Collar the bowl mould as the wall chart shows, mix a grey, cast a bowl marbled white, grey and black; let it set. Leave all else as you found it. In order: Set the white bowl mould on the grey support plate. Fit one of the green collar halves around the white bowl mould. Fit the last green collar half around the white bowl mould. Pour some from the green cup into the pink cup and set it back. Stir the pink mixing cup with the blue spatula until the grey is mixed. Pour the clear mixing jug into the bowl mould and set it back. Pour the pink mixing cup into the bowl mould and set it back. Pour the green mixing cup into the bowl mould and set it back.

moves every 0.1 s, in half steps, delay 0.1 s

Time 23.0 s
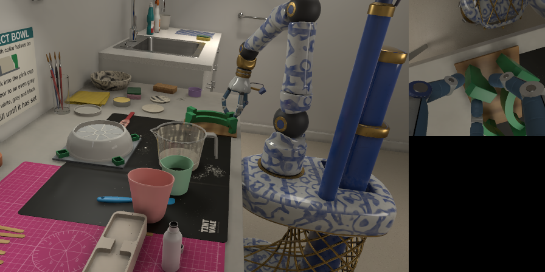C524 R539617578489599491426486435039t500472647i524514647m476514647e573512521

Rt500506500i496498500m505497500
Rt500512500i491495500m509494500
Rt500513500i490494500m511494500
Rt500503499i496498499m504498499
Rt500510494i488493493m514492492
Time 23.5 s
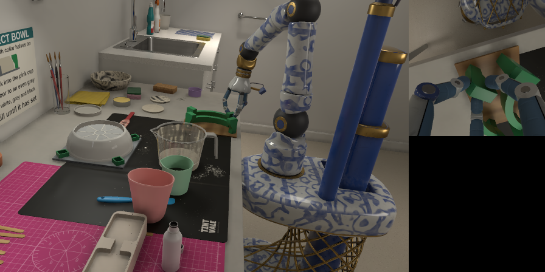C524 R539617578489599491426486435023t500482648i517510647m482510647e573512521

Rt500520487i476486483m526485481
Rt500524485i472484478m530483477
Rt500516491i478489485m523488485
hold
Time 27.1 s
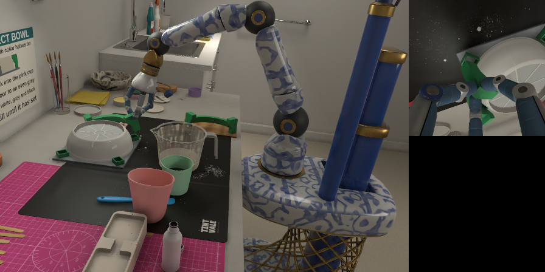C524 R450609526474596488427472437012t500491642i514507644m485506644e541520523

R501474502499498502500t500507497m539491469
R502478501496498507500
R503492503491496511500t500506497i464487471
R503502503489494513500i464487470m538492470
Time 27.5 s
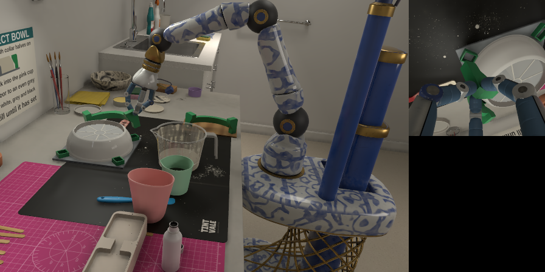C524 R450606526471595486429469437012t500491642i514507644m485506645e543519523

R504508505490494515500
R503510503490494515500t500505498m539492470
R504510505489494513500
R506510505489494513500t500504498
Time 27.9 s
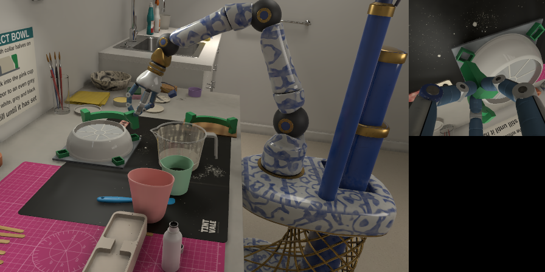C524 R450607527463590477435457437012t500491642i514507644m485507645e546519526

R506510505490496515500i463488470m539492469
R504510505490496515500t500504499
R504510505489496513500
hold
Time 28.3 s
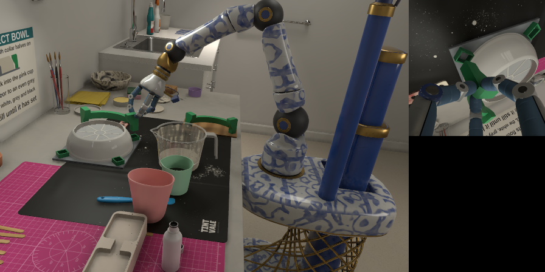C524 R451609528455584469442447438012t500491642i514507644m485507645e548518530

hold
Ri463488469
R500500500501500502500t500503499
Ri463489469
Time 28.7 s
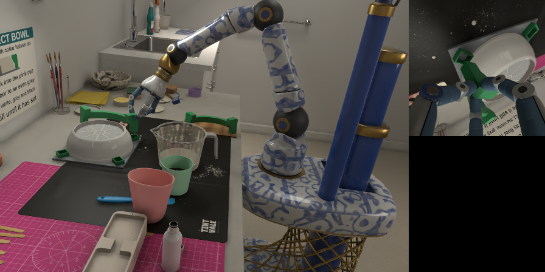C524 R451610528454583467444444439012t500491643i514507644m485507645e549519531

hold
hold
R502504499502500499500i462489469
R502510499503502497500t500502499
R501514498503504497500
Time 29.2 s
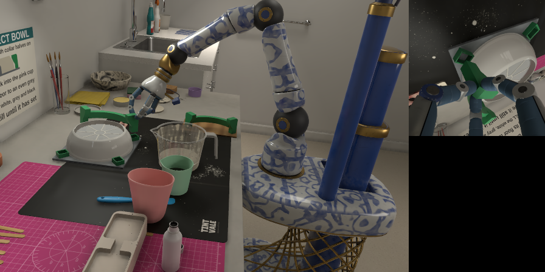C524 R451610528454583468444445438012t500491643i514507644m485507645e549519531

R501512498503504497500i462490469
R502506499t500502500
R500502500502500499500
hold
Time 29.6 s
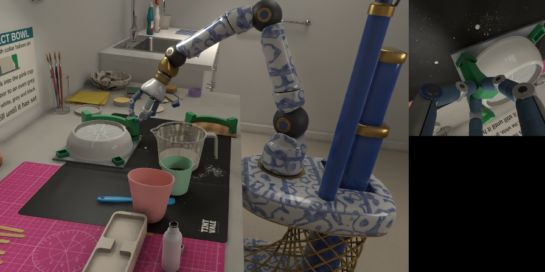C524 R452613527455585471441448439012t500490642i514507644m485506645e548519530

hold
Rt500501500
hold
R502500499501498502500
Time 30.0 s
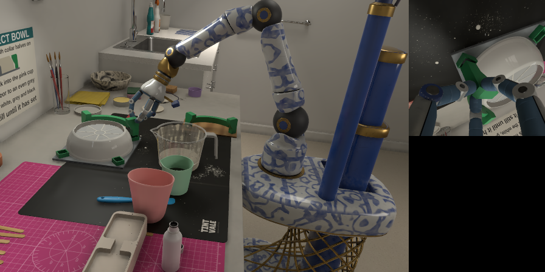C524 R451613528456585471441448438012t500490643i514507644m485506645e548519530

R502504499
R500508500m539492469
R500510500
R500510500
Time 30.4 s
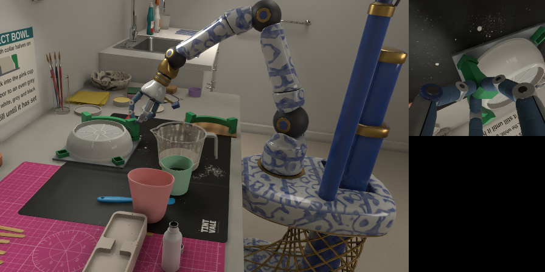C524 R452615527456585471442448438012t500490643i514507644m485506645e547519531

R500510500i462491469
R500512500i463491470
R502510499
R502510499
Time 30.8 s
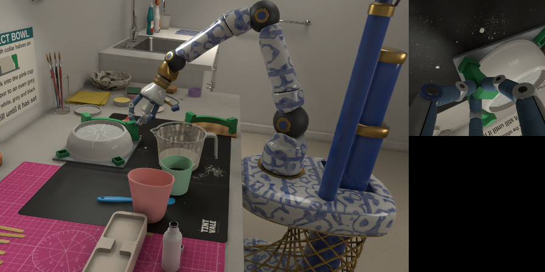C524 R451617527455585471442448438012t500490643i514507644m485506645e546520532

hold
Ri462490469
Ri463491470
hold
R500500500499500498500i470489477m532490476
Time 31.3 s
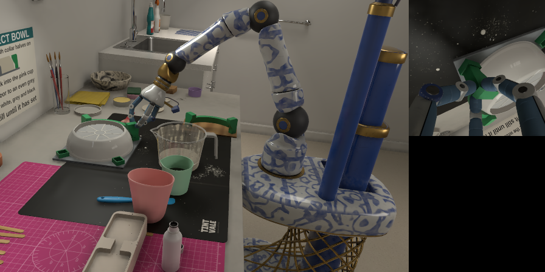C524 R452618527455585471442448438012t500490643i514507644m485507645e546520532

Rt500501500i489497495m512497495
Rt500499500i500501500m500501500
Ri501501500m499501500
Rt500497500i501501499
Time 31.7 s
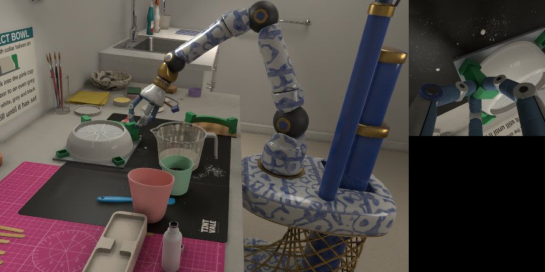C524 R452618527456585470441448438015t500490643i516509645m483507645e545520532

Rt500497500i501500499m500501499
Rt500492501i505503500m496503500
Rt500486503i510506502m491507501
Rt500486503m491507501
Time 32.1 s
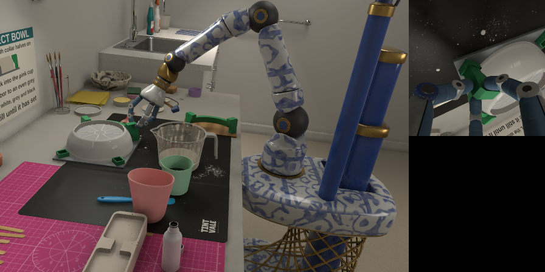C524 R452618527456585470441448438025t500483644i519510644m480510645e546520532

Ri505503502m496504501
Rt500495501
Ri500501500
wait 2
R508482506t500496500i503502500m497502500
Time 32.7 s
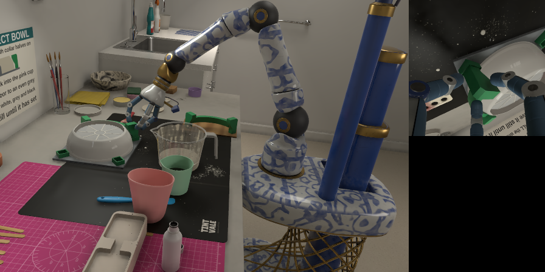C524 R452618527456585470441448438043t500471646i525515646m474515646e546520532

R513462511
R508440506
R498428499499506498500t500502500i499499500m502499500
R506432505493524490500t500507499i492495498m509495498
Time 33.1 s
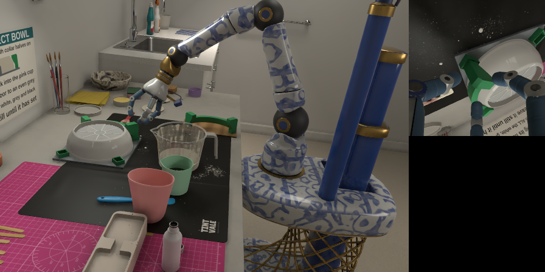C524 R453611529456585471441448438050t500467646i528517646m472516647e549518530

R520446517488544479500t500501500i499499500m502499500
R529466529484556473500t500506498i492495497m508495497
R534480532483560471500t500499501i502501501m497501501
R538490531482560472500m497502501
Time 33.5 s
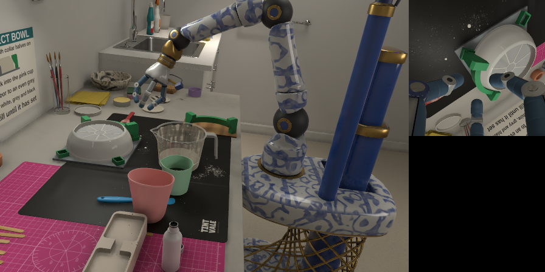C524 R457599532460588476421453461039t500471646i524514645m477513645e554515524

R539490533481562470500t500497501
R539492533483562470500
R539492533485562471500
R539494533486564473500
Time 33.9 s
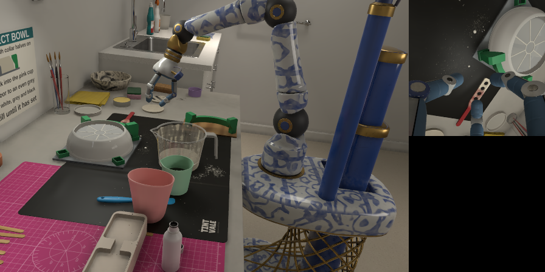C524 R465598539469593480405469505043t500470647i525515647m474515646e556515523

R537496533486564475500
R537496533488564474500
R539498533490564474500
R539500533493566475500
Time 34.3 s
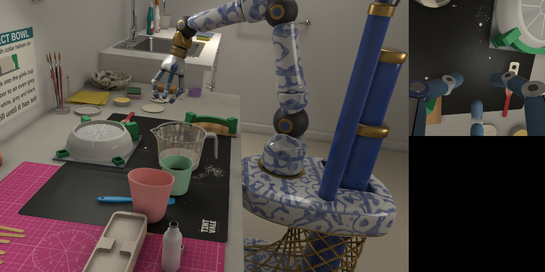C524 R473597546478596483414490551044t500470647i526515647m474515646e557514523

R539502533495566476500
R539502533497566476500
R539502533499566475500
R539504533500566477500
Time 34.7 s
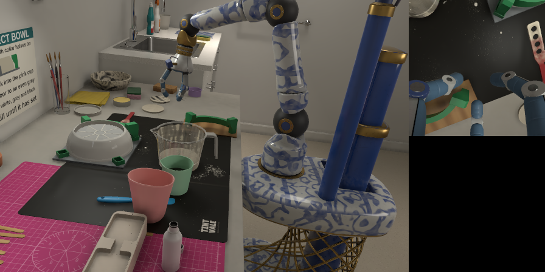C524 R482597553488598487447505585044t500470647i526515647m474515646e557514523

R539506533502566477500
R537506533502564477500
R534506530502560479500
R531506527501554481500
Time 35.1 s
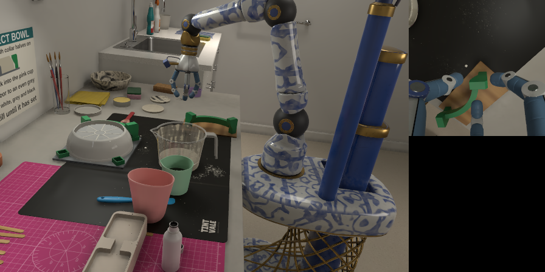C524 R490598560500600490493510599044t500470647i526515647m474515646e556515524

R525504522502546485500
R520504519501536487500
R514502513502524491500
R509502508501514496500
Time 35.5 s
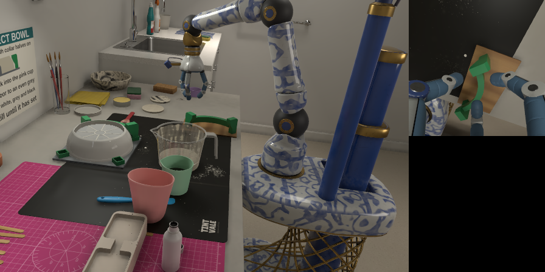C524 R496599565508599489528508596044t500470647i526515647m474515646e554516525

hold
hold
hold
R494524502
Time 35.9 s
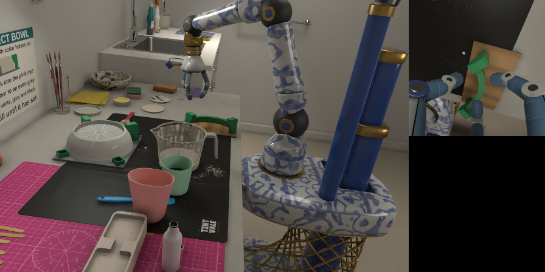C524 R497599566509599489534507594044t500470647i526515647m474515646e554516525

R488548503500498500500t500502500i499499500m502499500
R488556501t500505499i494496498m506496498
R494550500t500502500i499499500m501499500
R498542499t500505499i493496498m506496498
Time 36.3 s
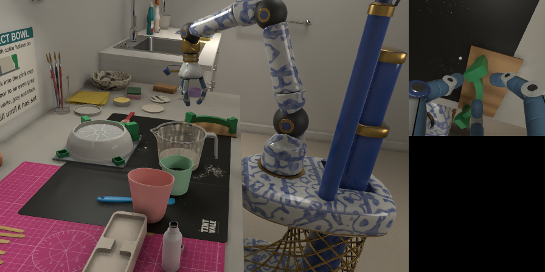C524 R495607566509599489534507594040t500472646i524514646m476514646e550517527

R499536498t500499501i502501501m498501501
R501532498
R501528498
R502516499t500499500
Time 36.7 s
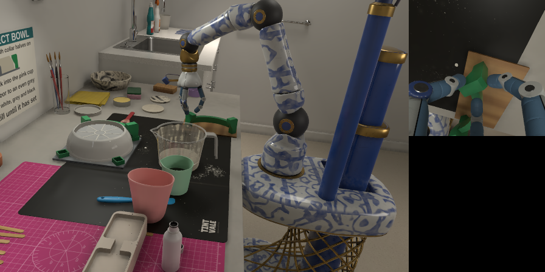C524 R495615566509599489534507594037t500473647i523513646m477513646e547519528

R500504500
hold
R500500500t500503500i497499500m502499500
Rt500509500i493496500m507496500
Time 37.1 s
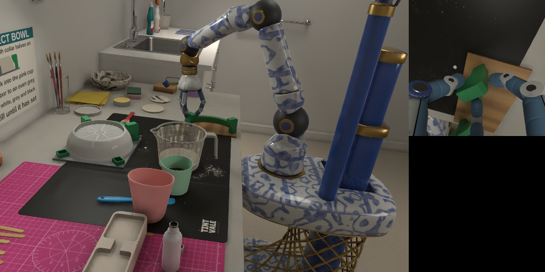C524 R495617566509599489534507594039t500472647i524513647m476514646e547519529

Rt500512500i489494500m510494500
Rt500511500i490494500m510494500
Rt500503500i495497500m505498500
Rt500507496i492495495m508496496
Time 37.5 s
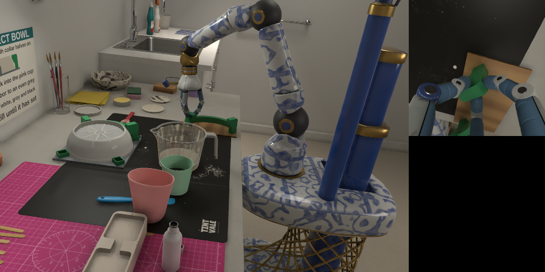C524 R495617566509599489534507594022t500482648i517509648m483510648e547519529

Rt500518489i478488485m521488486
Rt500527483i468482475m530482476
Rt500529482i467481473m532480473
Rt500528482i467481473m532479473
hold
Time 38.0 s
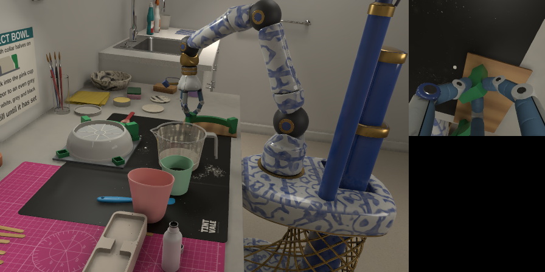C524 R495617566509599489534507594017t500484646i514508646m486510646e547519529

hold
R500476500498500494500
R500450500497502488500
R498430501496502487500i470482475m531478472
R498422499496500485500i474484478
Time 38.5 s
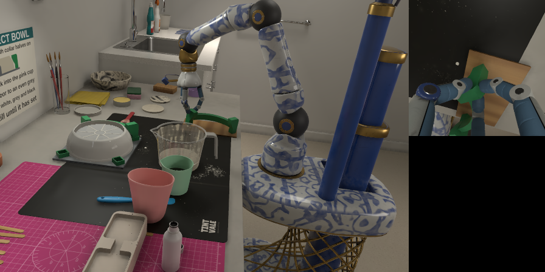C524 R495612566513598488534507594014t500485645i510506644m486511646e547519528

R494416493494494485500m531476472
R489422484494486487500
R483442470496468495500
R475464457496450501500
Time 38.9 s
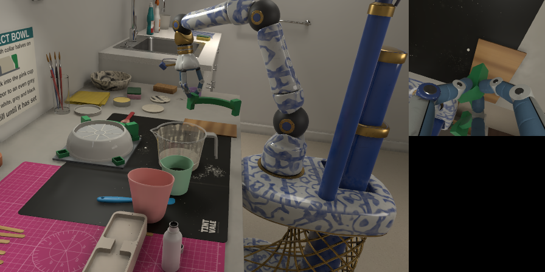C524 R494596564522596486531507595014t500485645i510506644m486510646e545519528

R470480448498442507500i474485479m530475471
R469490444496438509500
R471492444497438511500
R470492446497438511500
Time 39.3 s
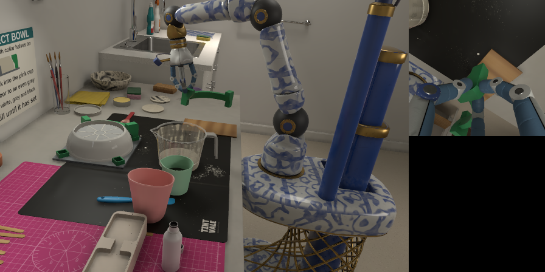C524 R489591554522597493491509599014t500485645i510506644m486510646e547518524

R470492446497438511500t500528482i475485480m530474471
R470492446497438511500
R472492446498440513500
R472492446498438513500
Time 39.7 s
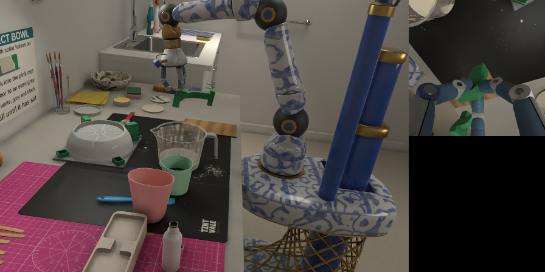C524 R482589543515599500448508585014t500485645i510506644m486510646e549516520

R472492448497438511500i476486481m530473470
R470492446499438511500
R469494444501440510500
R468496440503438510500
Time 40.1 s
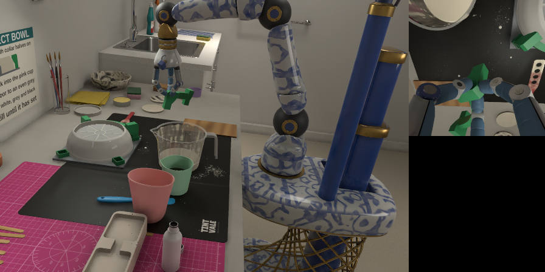C524 R476588532506600503415503553014t500485645i509506644m486510646e552515517

R468498439504436507500t499529481i477486482m530473469
R466500441506438507500
R465502437508438506500t499528482i478486483m530472469e487504498
R465504437509438504500
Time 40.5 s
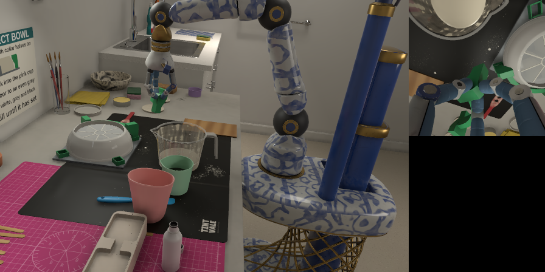C524 R469588519498600506400497509014t500485645i509506644m486510646e550516515

R465506437511438503500
R464508433514438504500t499528482i478487484
R464508433514438504500
R464508433514438504500t499528482i479487485
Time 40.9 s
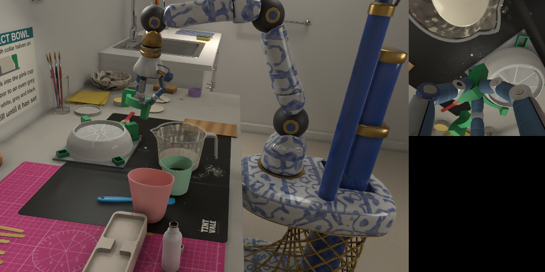C524 R461589506492599512406496465014t500484645i509506644m485509646e546517514

R465510435514440504500
R467510435514440504500
R467508437514442504500t499528482i480488486
R469510444512446505500
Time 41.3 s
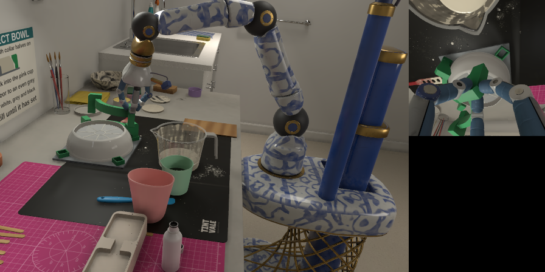C524 R453591492483597516431500427014t500484645i509506644m485509646e539520510

R476522453511454503500
R481538464509466502500t499528481m530471468
R487550477505480503500t499528482i481488487
R495554489501490504500
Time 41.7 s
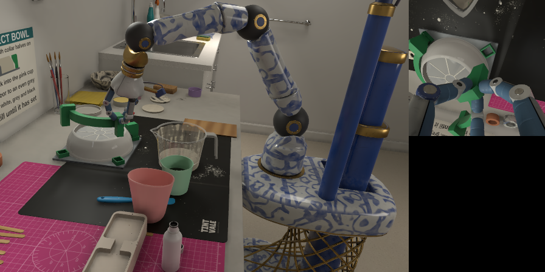C524 R448596482476596517459506409014t500484645i509506644m485509646e534523507

R501548498
R502538499t499528482i482489488m529471468
R500520500
hold
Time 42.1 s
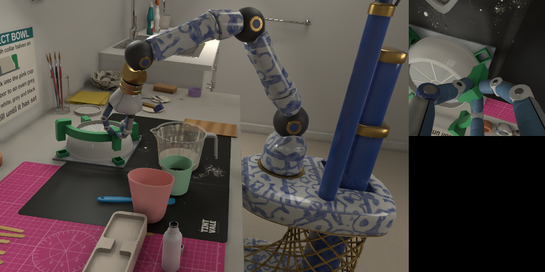C524 R447607481474595517463506407014t500484645i509506644m485509646e532525507

R501498502500500500500
Rt499528482i483489489m529470468
Rt499528481
R500500500501500502500t499528482i484489490
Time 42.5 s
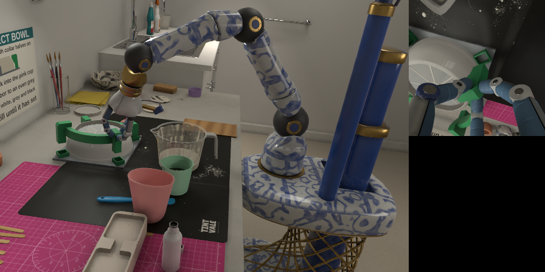C524 R447607481475595517463506407014t500484645i509506644m485509646e532525507

R502506499501498502500t499528482
R502512501502496501500t499528481m529470467
R505516503504496499500t499528481i485490490
R504518501504496499500t499529481
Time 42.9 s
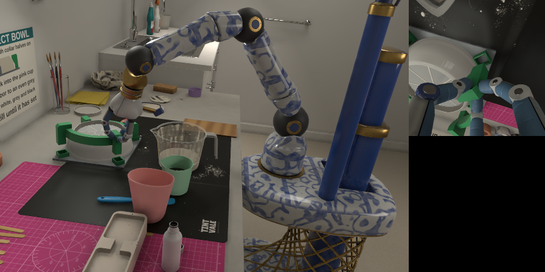C524 R447609481474595517465507407014t500484645i509506644m485509646e531525507

R502518501504496499500t499529481
R502516501502496499500t498529481
R502510501t498529482i486490491
Rt498529481
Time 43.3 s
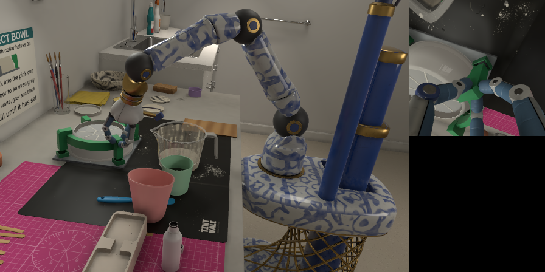C524 R448613481475595518468510406014t500484645i509506644m485509646e530526506

Rt498529481
Rt498529481
Rt498529481m530471467
R498500499501498502500t498529481
R496504499t498529481i487490492
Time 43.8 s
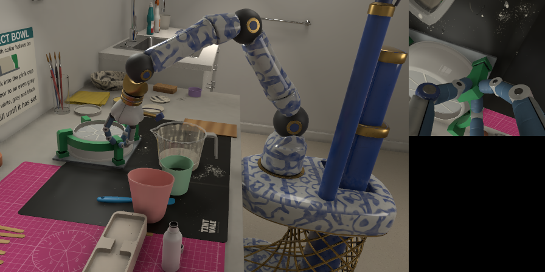C524 R448613481475595518468510406014t500484645i510506644m485509646e530526507

R498508499500498500500t498529481
R500510500t498529481
R500510500t498529481
R500512500t498529481i487490492
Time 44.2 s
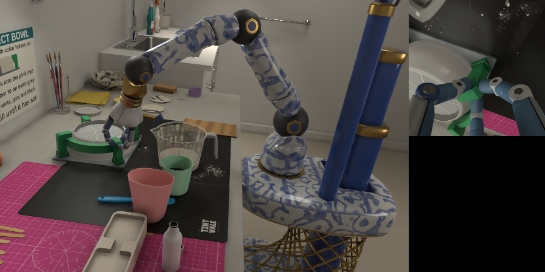C524 R447615481475595518469510405014t500484645i510506644m485509646e529526506

R498512501t498529481
R500510500t498529481i488490492
R500510500t498529481
R500508500t498529481
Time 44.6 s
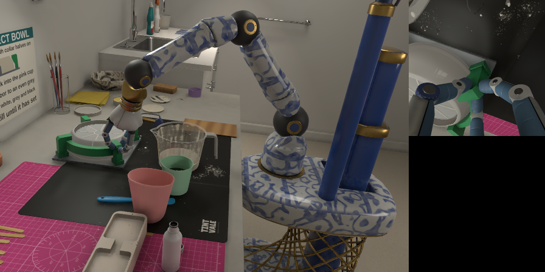C524 R447618481475595518469510405014t500484645i510506644m485509646e528527506

R500508500t498529481i489490493
Rt498529481
Rt498529481
Rt498529481
R500500500t498529481
Rt498529481i490491494
Rt498529481
Rt498529481
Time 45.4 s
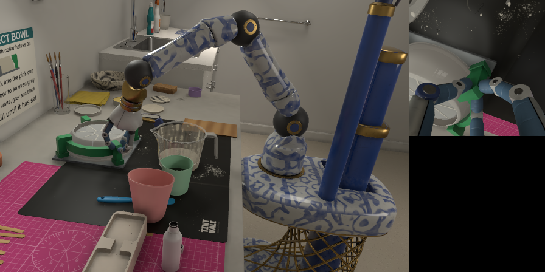C524 R447618481475595518469510405014t500484645i510506644m485509646e528527506

R500498500t497529481i490490494
Rt497529481m530472467
Rt497529481
R500500500t497529481
Rt498528482i491491494m531473467
R500504500t499514493i495495498m517487488
R500508500t500499500i500500501m500500501
R500510500i501500500m499500500
Rt500499500i502501500m499500500
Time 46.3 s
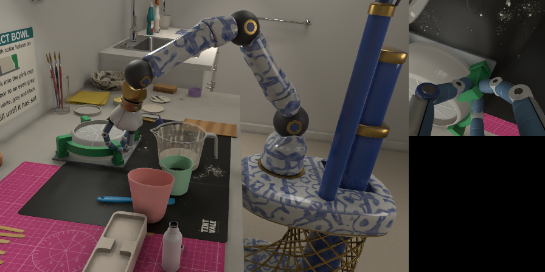C524 R447618481475595518469510405016t500483646i510506645m484510646e528527506

R500504500t500499499m499500499
Rt500497500i503502500m498501500
Rt500490500i511506501m491504500
Rt500488501i512507501m490505500
